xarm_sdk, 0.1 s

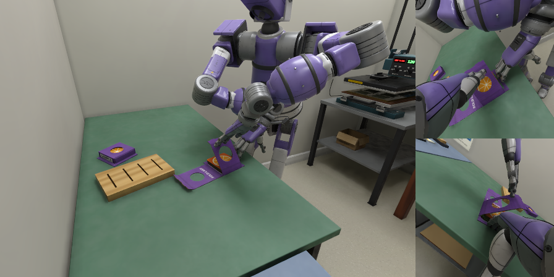R 273 45 8, 1 -1 -100, 88 -47 1, 96, tips 15 -24 117, 21 117 118, 4 118 118, -13 118 115. L 434 72 102, 6 20 -98, 31 93 21, 30, tips 56 -104 74, 27 -143 97, 5 -154 101, -17 -145 98. Base. Camera 1069 348 491, -75 -49 -44, -55 84 0
right.set_servo_cartesian([273.0, 45.2, 8.2, 179.2, 0.2, 62.2])
right.set_gripper_position(850)
right.move_thumb(15.0, -23.6, 116.6)
right.move_index(21.3, 116.9, 117.6)
right.move_middle(4.2, 117.5, 118.2)
right.move_ring(-12.9, 117.9, 114.7)
left.set_servo_cartesian([433.5, 72.1, 102.0, 167.9, -0.2, 161.5])
left.set_gripper_position(263)
left.move_thumb(55.9, -103.9, 74.3)
left.move_index(27.1, -143.3, 96.9)
left.move_middle(5.0, -153.8, 100.8)
left.move_ring(-17.3, -144.9, 97.6)
base.move(0.0, 0.0, 0.0)

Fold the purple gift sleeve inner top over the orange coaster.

right.set_servo_cartesian([273.2, 44.6, 2.2, 181.5, 0.0, 62.4])
right.move_thumb(15.0, -23.8, 116.5)
right.move_index(21.3, 116.4, 118.1)
right.move_middle(5.7, 116.8, 120.0)
right.move_ring(-12.8, 118.0, 114.7)
left.set_servo_cartesian([430.0, 50.5, 81.4, 168.1, -0.2, 160.9])
left.set_gripper_position(264)
left.move_thumb(55.0, -104.0, 74.1)
left.move_index(26.7, -144.1, 96.8)
left.move_middle(4.1, -153.5, 101.3)
left.move_ring(-17.3, -145.0, 97.5)
base.move(-0.1, 0.1, 0.0)
